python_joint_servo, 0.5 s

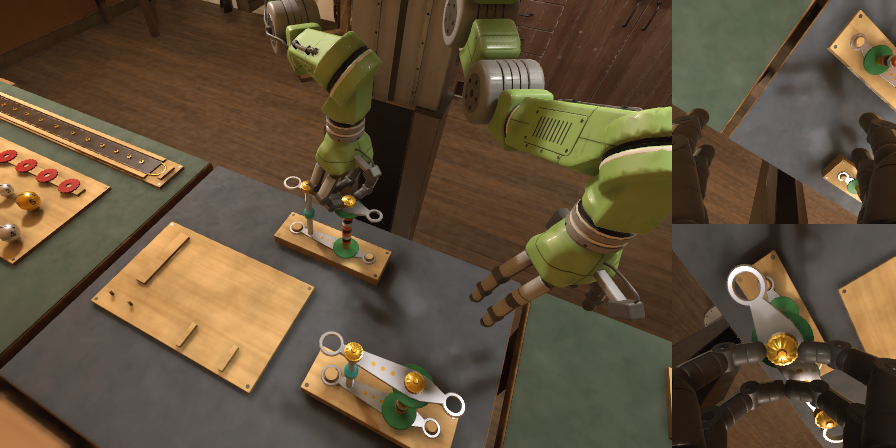R joints -46 -38 89 58 127 139 -158, 327 55 1030, 1 0 -100, 87 -50 0, 23, tips 19 -21 131, 18 19 131, -18 7 131, -18 -6 131. L joints 30 -20 82 56 107 163 -157, 422 395 1081, 0 0 -100, 59 -81 0, 126, tips 18 74 147, 18 -74 147, -18 -74 147, -18 74 147. Torso joints 842. Base. Camera 768 258 1540, -57 -28 -77, -45 89 1
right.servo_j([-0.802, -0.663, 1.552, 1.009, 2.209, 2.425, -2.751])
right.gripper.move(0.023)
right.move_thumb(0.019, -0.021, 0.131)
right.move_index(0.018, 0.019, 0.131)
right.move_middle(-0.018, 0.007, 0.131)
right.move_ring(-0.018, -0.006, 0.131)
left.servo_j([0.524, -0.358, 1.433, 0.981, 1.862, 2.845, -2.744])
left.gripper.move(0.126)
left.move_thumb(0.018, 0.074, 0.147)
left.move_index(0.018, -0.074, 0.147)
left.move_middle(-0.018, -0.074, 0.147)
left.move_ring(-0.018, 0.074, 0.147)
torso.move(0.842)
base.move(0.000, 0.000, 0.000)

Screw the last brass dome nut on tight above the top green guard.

right.servo_j([-0.827, -0.604, 1.455, 1.085, 2.143, 2.510, -2.271])
right.gripper.move(0.005)
right.move_thumb(0.019, -0.011, 0.128)
right.move_index(0.018, 0.007, 0.125)
right.move_middle(-0.018, -0.002, 0.125)
right.move_ring(-0.018, 0.003, 0.125)
left.servo_j([0.523, -0.354, 1.430, 0.980, 1.862, 2.845, -2.743])
